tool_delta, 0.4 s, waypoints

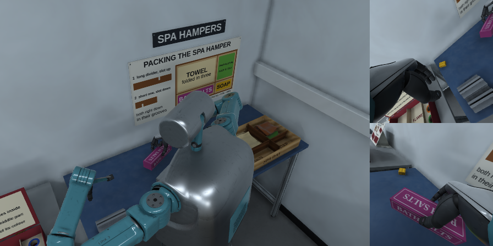R -127 1047 1125, -20 91 -37, -88 0 47, 32, tips 16 14 124, 14 78 125, 6 44 63. L -357 867 685, 1 100 0, 59 -1 -81, 30, tips 15 -24 124, 21 -69 125, 4 -69 125. Base. Camera 1200, 1 60 80, 100 -2 0

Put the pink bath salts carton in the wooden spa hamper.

R478446498505500489485t501524496i504476494m500500500 L500500500500500500501t500501500i500501500m500501500 B500499500
